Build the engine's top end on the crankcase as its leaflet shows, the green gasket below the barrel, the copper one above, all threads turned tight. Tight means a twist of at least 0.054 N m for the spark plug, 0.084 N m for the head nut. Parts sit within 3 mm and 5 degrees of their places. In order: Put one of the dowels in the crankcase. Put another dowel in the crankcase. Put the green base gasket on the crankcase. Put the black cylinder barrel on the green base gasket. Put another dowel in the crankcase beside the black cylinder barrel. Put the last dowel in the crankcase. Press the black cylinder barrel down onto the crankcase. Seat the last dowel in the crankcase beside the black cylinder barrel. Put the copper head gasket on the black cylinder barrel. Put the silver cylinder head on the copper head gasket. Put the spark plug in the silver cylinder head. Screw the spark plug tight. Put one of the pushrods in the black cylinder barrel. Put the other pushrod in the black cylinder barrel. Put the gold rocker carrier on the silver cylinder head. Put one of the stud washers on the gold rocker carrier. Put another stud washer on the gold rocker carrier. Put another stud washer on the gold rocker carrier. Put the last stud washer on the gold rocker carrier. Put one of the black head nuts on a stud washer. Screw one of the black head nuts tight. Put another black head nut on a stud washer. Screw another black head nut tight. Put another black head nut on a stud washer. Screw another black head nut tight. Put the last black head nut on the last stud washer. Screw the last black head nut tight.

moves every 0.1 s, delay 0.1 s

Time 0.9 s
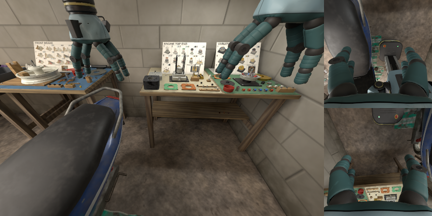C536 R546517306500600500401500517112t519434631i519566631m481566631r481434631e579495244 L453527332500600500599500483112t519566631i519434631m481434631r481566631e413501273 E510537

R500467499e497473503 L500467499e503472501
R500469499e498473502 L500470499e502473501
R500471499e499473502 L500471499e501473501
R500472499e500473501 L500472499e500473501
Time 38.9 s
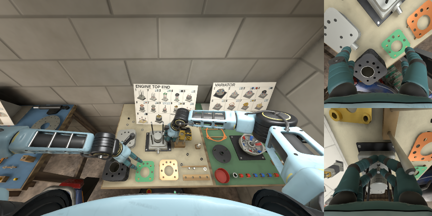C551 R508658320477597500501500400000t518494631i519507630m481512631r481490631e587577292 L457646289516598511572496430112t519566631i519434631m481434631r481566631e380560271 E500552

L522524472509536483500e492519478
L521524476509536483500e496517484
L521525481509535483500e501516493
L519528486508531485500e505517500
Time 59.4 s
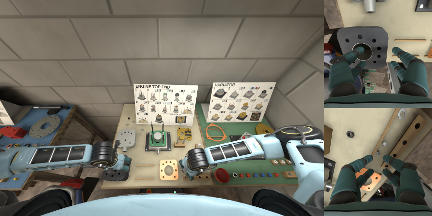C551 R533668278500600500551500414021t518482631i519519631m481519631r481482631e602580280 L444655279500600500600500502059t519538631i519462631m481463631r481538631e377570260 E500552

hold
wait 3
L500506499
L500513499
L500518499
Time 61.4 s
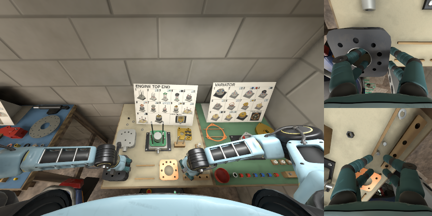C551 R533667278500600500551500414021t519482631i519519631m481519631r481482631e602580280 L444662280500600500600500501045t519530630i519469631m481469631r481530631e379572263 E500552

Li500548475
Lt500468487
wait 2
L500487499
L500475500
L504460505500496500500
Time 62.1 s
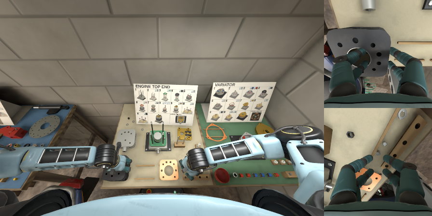C551 R533667278500600500551500414021t519482631i519519631m481519631r481482631e602580280 L444661279500600500600500502043t519528630i519469631m481470631r481529631e379572262 E500552

R501500498 L508449511500491501500
L513436521500485502500
L516434529500481502500
L518434531500478502500
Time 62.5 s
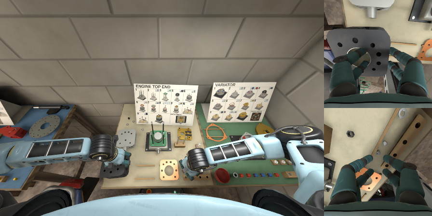C551 R533667278501600500551500414021t518482631i519519631m481519631r481482631e602580280 L446646284501600500599499513043t519528630i519469631m481469631r481528631e377567261 E500552

L519437528500477502500
L519438522500477503500
L520438515500477503500e515487531
L520439509500476503500e515486530
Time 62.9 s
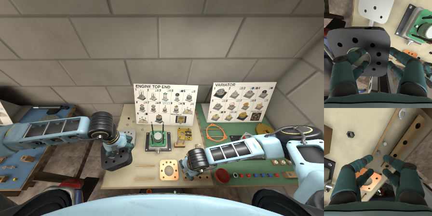C551 R533667277501600500551500414021t518482631i519519631m481519631r481482631e602580280 L452626293501600499592500538043t519528630i519469631m481469631r481528631e380564268 E500552

L521442505500476503500e518486531
L522448507499476502500e520487531
L524455513499476502500e523488533
L526465520499476502500e527491534
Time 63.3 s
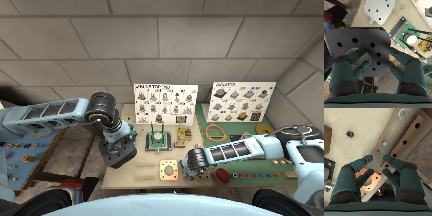C551 R533668277501600500551500414021t518482631i519519631m481519631r481482631e602580280 L458609296500600499578500562043t519528630i519469631m481469631r481528631e384560277 E500552

L528473525499476502500e531491534
L530481528499477502500
L531488530499477502500
L532492531499476501500
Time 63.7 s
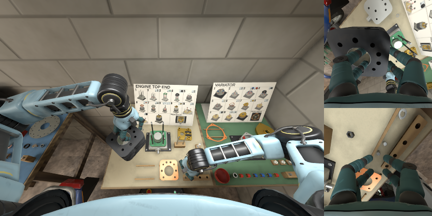C551 R533668277501600500551500414021t518482631i519519631m481519631r481482631e602580280 L467602304499600498558502581043t519528630i519469631m481469631r481528631e393557287 E500552

L532494531499476501500
L532494531499476501500
L532493531499476501500
L532493532499476501500
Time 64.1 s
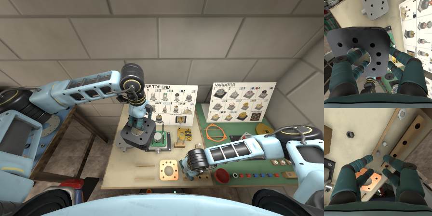C551 R533668277501600500551500414021t518482631i519519631m481519631r481482631e602580280 L478602315500600498534502594043t519528630i519469631m481469631r481528631e404557295 E500552

L532493531499477501500
L530496530499478501500
L526500526499480500500
L518508518500486500500
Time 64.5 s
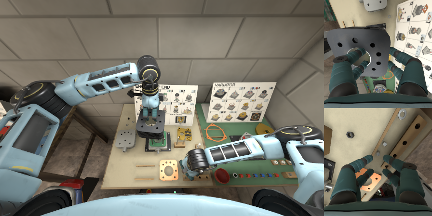C551 R533668277500600500551500414021t518482631i519519631m481519631r481482631e601580279 L488602326499600497508503600043t519528630i519469631m481469631r481528631e416557300 E500552

L509513508
L502511502499497500500
L499504499
hold
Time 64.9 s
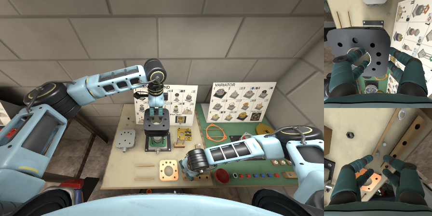C551 R533668277500600500551500414021t518482631i519519631m481519631r481482631e601580279 L491607329499600497498503600043t519528630i519469631m481469631r481528631e421558302 E500552

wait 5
Lt500469489i500548474m500548474r500454475
hold
L499494497
hold
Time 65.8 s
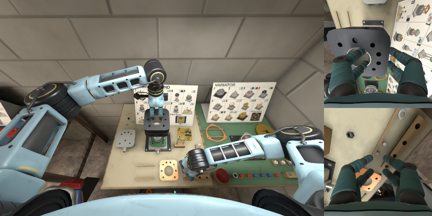C551 R533668277500600500551500414021t518482631i519519631m481519631r481482631e601580279 L491607330500600497498503600043t519528630i519469631m481469631r481528631e421559302 E500552

L499494497
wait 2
L499495498499500499500
hold
L499497498
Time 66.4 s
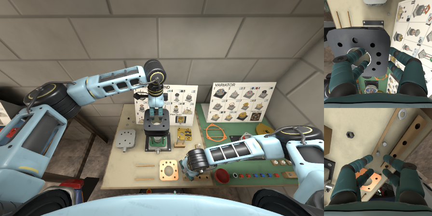C551 R533668277500600500551500414021t519482631i519519631m481519631r481482631e601580279 L491607329500600498498502600043t519528630i519469631m481469631r481528631e421559302 E500552

L499499498
L499501498
L499502498
L499502498
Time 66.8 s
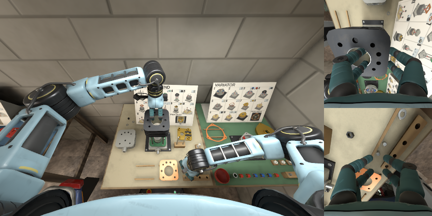C551 R533668277500600500551500414021t518482631i519519631m481519631r481482631e601580279 L491608329501600498499502600043t519528630i519469631m481469631r481528631e420559302 E500552

L499502498
L499500498
hold
hold
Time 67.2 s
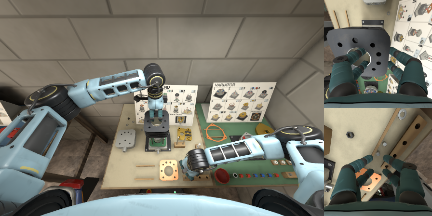C551 R533668277500600500551500414021t518482631i519519631m481519631r481482631e601580279 L491611329500600498498502600043t519528630i519469631m481469631r481528631e420560301 E500552

hold
L500505498
L499516498497500500500
L499526498
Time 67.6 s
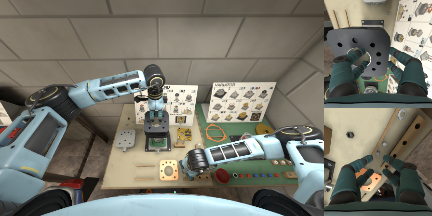C551 R533668277500600500551500414021t518482631i519519631m481519631r481482631e601580279 L491613329501600498498502600043t519528630i519469631m481469631r481528631e420561301 E500552

L499530498
L499532498
L499532497t500468487
L499532497
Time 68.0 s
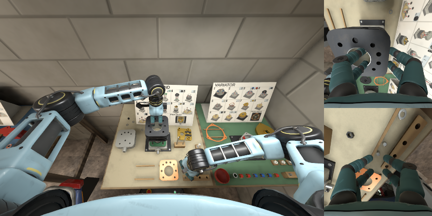C551 R533668277500600500551500414021t518482631i519519631m481519631r481482631e601580279 L491624329500600497498503600043t519528630i519469631m481469631r481528631e421565300 E500552

L499532497
L499532498
L499531498
L499525498
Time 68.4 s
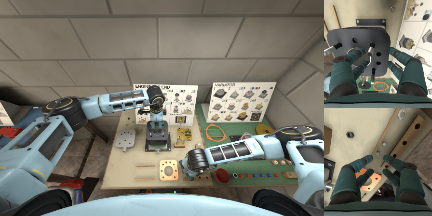C551 R533668277500600500551500414021t518482631i519519631m481519631r481482631e601580279 L491637329501600497498503600043t519528630i519469631m481469631r481528631e421571299 E500552

L499519497
L499513498
L499514498500500500500t500475492i500539484m500539484r500463484
L499509498t500491498i500514497m500514497r500486497
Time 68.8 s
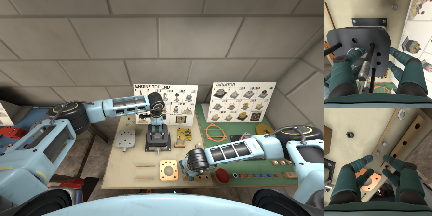C551 R533668277500600500551500414021t518482631i519519631m481519631r481482631e601580279 L491645329501600497498503600043t519528630i519469631m481469631r481528631e423575298 E500552

Lt500501500i500499500m500499500r500501500
Lt500507500i500492500m500492500r500509500
Lt500509501i500490500m500491500r500511501
hold
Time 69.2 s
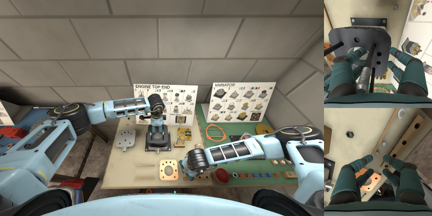C551 R533668277500600501551500414021t518482631i519519631m481519631r481482631e601580280 L491647330501600498497502600047t518532630i519469631m481468631r481531631e423576299 E500552

Li500496500m500496500
Lm500499500
hold
hold
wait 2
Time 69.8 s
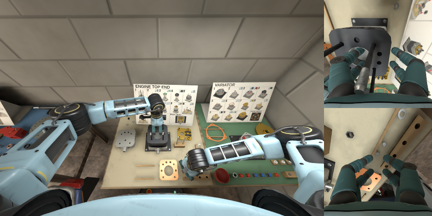C551 R533668277500600500551500414021t518482631i519519631m481519631r481482631e601580280 L491647330500600496498504600057t518536631i519463631m481463631r481537631e423576299 E500552

hold
L499501500
hold
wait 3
R499506499
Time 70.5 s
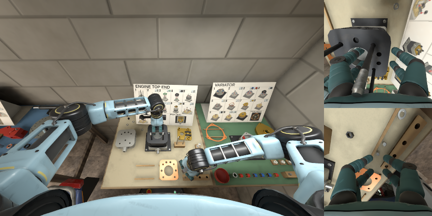C551 R533668277500600500551500414021t518482631i519519631m481519631r481482631e601580280 L491647330500600496498504600057t518536631i519463631m481463631r481537631e423576299 E500552

R499512499
R499516499
R500516499
R499511499
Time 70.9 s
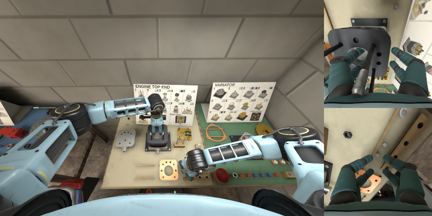C551 R533671277501600500551500414021t519482631i519519631m481519631r481482631e600581280 L491647330500600496498504600057t518536631i519463631m481463631r481537631e423576299 E500552

hold
hold
Rt500506500i500495500m500495500r500506500
hold
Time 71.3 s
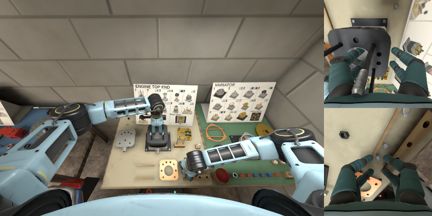C551 R533674277500600500551500414021t518482631i519519631m481519631r481482631e599583280 L491647330500600497498503600057t518536631i519463631m481463631r481537631e423576299 E500552

Rt500506500i500495500m500495500
Rt500506500i500495500m500495500r500506500
Rt500506500i500495500m500495500r500506500
Rt500506500i500495500m500495500r500506500
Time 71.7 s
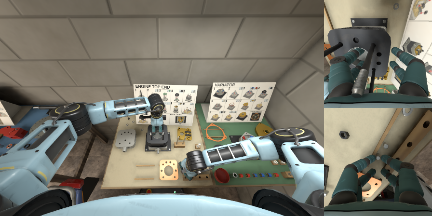C551 R533674277500600500551500414009t518488631i519514631m481514631r481488631e599583280 L491647330500600497498503600057t518536631i519463631m481463631r481537631e423576299 E500552

R500500499t500501500i500499500m500495500r500506500
Rt500500499m500495500
Ri500499499m500495500
Rt500507498i500492497m500496498r500505498
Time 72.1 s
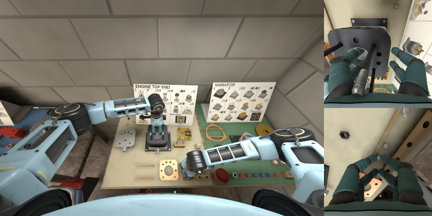C551 R533674277500600501551500414007t518490632i519514632m481508631r481494632e600583280 L491647330500600497498503600057t518536631i519463631m481463631r481537631e423576299 E500552

Rt500511496i500487495m500492495r500510495
Ri500487495m500492495
hold
Rt500508497
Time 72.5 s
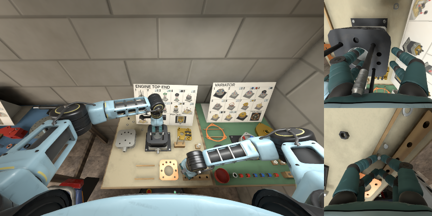C551 R533674277500600500551500414005t518492631i519513632m481506630r481496631e600583280 L491647330500600496498504600057t518536631i519463631m481463631r481537631e423576299 E500552

hold
hold
R500488500e502493503 L500491499
R499476500e505487504 L500482499
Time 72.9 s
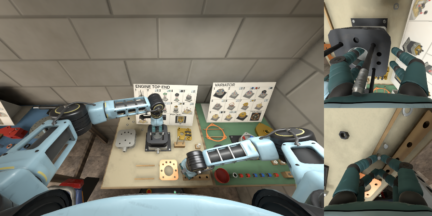C551 R533674277500600500551500414005t518492632i519513632m481506630r481496631e600583280 L491647330500600496498504600057t518536631i519463631m481463631r481537631e423576299 E500552

R496463501500501500500e506483506 L500470499
R492454502500502499500 L499460499
R488448505500503498500 L496451498
R484445508501505497500 L491445498
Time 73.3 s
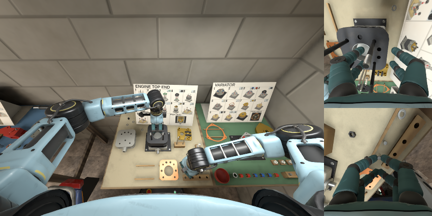C551 R532664278500600501550501414005t518492632i519513632m481506630r481496631e601578281 L491639330501600497498503600057t518536631i519463631m481464631r481537631e422572299 E500552

R481443510501506497500 L472453495500500500500
R480443510501506497500 L452467492
R479443510501506497500e482482522 L435483489500500500500
R477443511501506497500e478480524 L427492488
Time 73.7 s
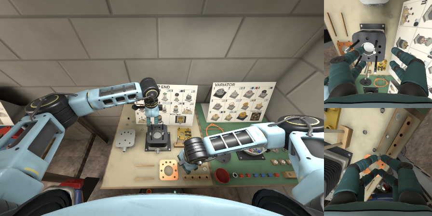C551 R527645281503600502545500411005t518492632i519513632m481507630r481495631e598573286 L483624329501600498498502600057t518536631i519463631m481464631r481537631e413566298 E500552

R473446514501507497500 L424498487500500501500
R468451517501508497500 L424500487500500501500
R462460522501509496500 L425502487
R457468526501510496500 L425504487500500501500
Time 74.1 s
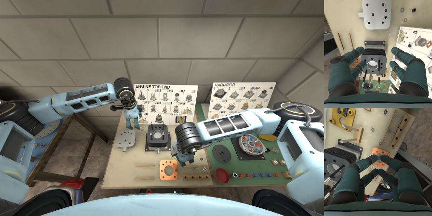C551 R519628286506600503538500407005t518492632i519513632m481507630r481495631e591567294 L460622325501600499498501600057t518536631i519463631m481464631r481537631e394563287 E500552

R452479529501511496500 L425508486
R450488531501511496500 L427512486500500501500
R449494532501511496500 L433514488
R449497533501511496500 L441515489501500501500
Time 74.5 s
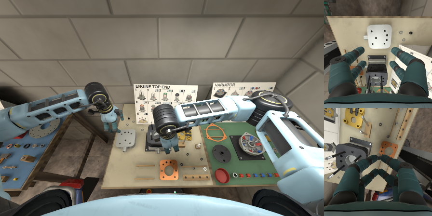C551 R504620296512599502526499404005t518492632i519513632m481507630r481495631e574565302 L436624322501600499498501600057t518536631i519463631m481464631r481537631e380560270 E500552

R449499533502510496500 L453513491
R449500533502510497500 L466510493
R449500533502510497500 L480505496
R452502533502510497500
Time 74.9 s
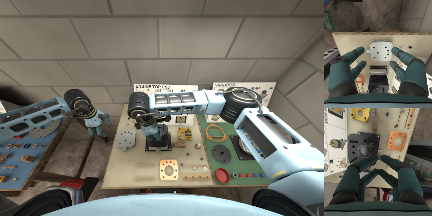C551 R487619307518598501515498401005t518492632i519513632m481507630r481495631e554564304 L419629319501600500499500600057t518536631i519463631m481464631r481537631e375558258 E500552

R463515529502509497500
R477529524502508498500
R494542515
R507547508
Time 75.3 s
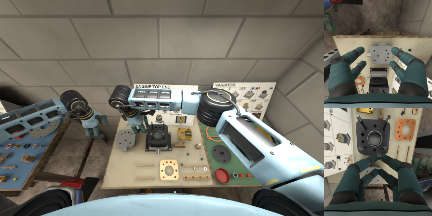C551 R474623317523597499503498400005t518492632i519513632m481507630r481495631e537563301 L416630318500600500498500600057t518536631i519463631m481464631r481537631e374558257 E500552

R510543502
R508535500
R504522499
R502511499501500500500
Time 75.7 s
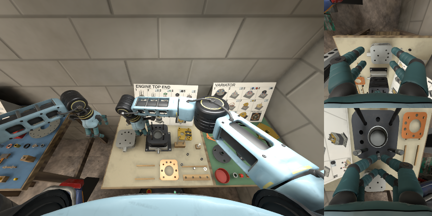C551 R475637319523597499501499400005t518492632i519513632m481507630r481495631e536569299 L416629318500600500498500600057t518536631i519463631m481464631r481537631e374558257 E500552

hold
hold
hold
hold
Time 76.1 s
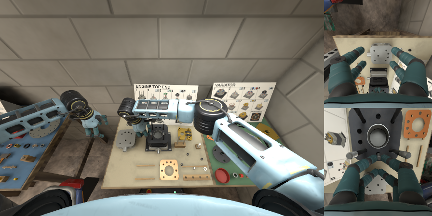C551 R476640319523597500501500400005t518492632i519513632m481507630r481495631e536571299 L416630318500600500498500600057t518536631i519463631m481464631r481537631e374558257 E500552

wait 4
L502499498
L503499498
hold
L502499499
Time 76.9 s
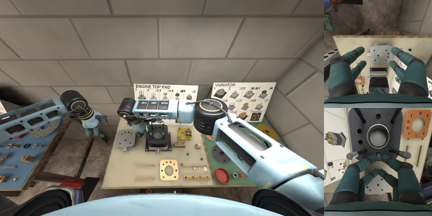C551 R476640319523597500501500400005t518492632i519513632m481507630r481495631e536571299 L416630318500600500498500600057t518536631i519463631m481464631r481537631e374558257 E500552

hold
hold
R502501499500500501500
R502503500
R502505500
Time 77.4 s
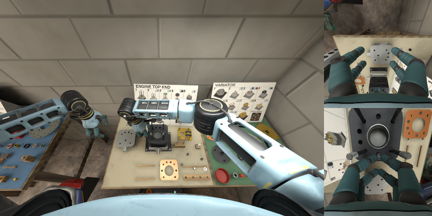C551 R476640319522598500501500400005t518492632i519513632m481507630r481495631e536571299 L417630318500600500498500600057t518536631i519463631m481464631r481537631e374558257 E500552

R501506500500500501500
R501507499
R502506499
R503506499
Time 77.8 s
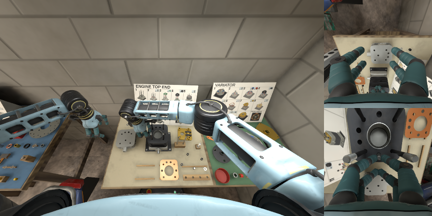C551 R476643319521598500501500400005t518492632i519513632m481507630r481495631e536572298 L417629318500600500498500600057t518536631i519463631m481464631r481537631e374558257 E500552

R504505500
hold
hold
R502500499
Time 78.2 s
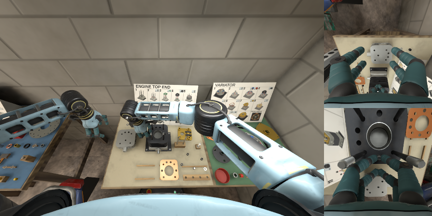C551 R476644320521598500501499400005t518492632i519513632m481506630r481496631e536572298 L417629318500600500498500600057t518536631i519463631m481464631r481537631e374558257 E500552

hold
hold
Rt500504499i500493498m500497499r500504498
Rt500500501i500501500m500501500r500500499
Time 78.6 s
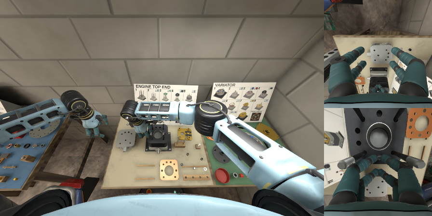C551 R477644320521598500501500400005t518492632i519513632m481506630r481495631e537572298 L417630318500600500498500600057t518536631i519463631m481464631r481537631e374558257 E500552

Rt500498500i500502500m500502500r500498500
Rt500496500i500504500m500504500r500496500
Rt500491499i500507499m500507500r500490500
Rt500492499
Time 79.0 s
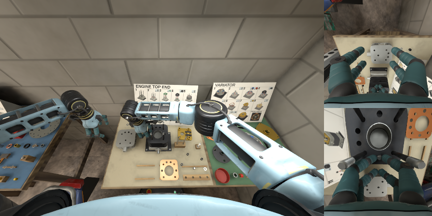C551 R477644320521598500501500400010t518490632i519516632m481509630r481492631e537572298 L417630318500600500498500600057t518536631i519463631m481464631r481537631e374558257 E500552

Rt500495499i500501499m500506501
Ri500497500
R501494499t500501500i500496500
R502486499
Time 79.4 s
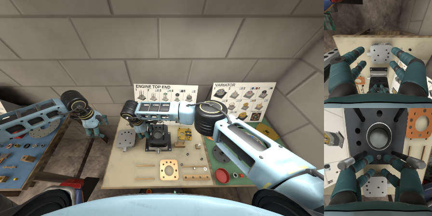C551 R477644320521598500501500400019t518483631i519518631m481515631r481484631e537572298 L417629318500600500498500600057t518536631i519463631m481464631r481537631e374558257 E500552

R500474499t500498500i500501500m500503500r500497500
R498464499m500503500
R494452498
R489441497499498500500
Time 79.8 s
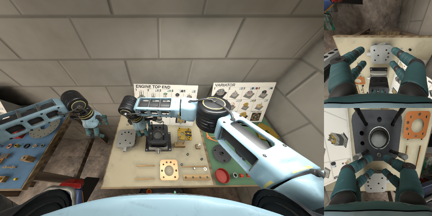C551 R476636320521598500501500400020t518482631i519518631m481517631r481482631e538569300 L417629318500600500498500600057t518536631i519463631m481464631r481537631e374558257 E500552

R499442491498492501500
R521453482497482504500
R545470474497473506500
R562484469496467507500
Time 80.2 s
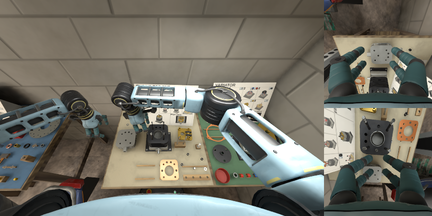C551 R478619317518598501513498401021t518481631i519519631m481518631r481481631e541562302 L417630318500600500498500600057t518536631i519463631m481464631r481537631e375558257 E500552

R570494466495464507500
R572498465494463507500
R571500464494463507500
R571500464494463506500
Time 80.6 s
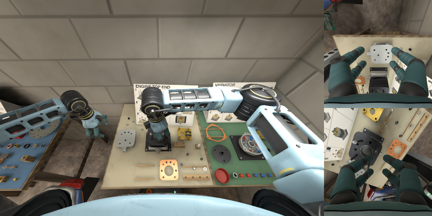C551 R499616306508600503551498414021t518481631i519519631m481518631r481481631e567561304 L416629318500600500498500600057t518536631i519463631m481464631r481537631e374558257 E500552

R570506464494463506500
R568515466494463506500
R562529469493464505500
R553544474493467504500
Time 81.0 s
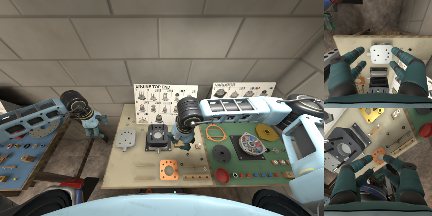C551 R521619296500600499582499442021t518481631i519519631m481518631r481481631e594561294 L416629318500600500498500600057t518536631i519463631m481464631r481537631e374558257 E500552

R544556479493470503500
R536564483494473502500
R531568485494475501500
R529570486495476501500
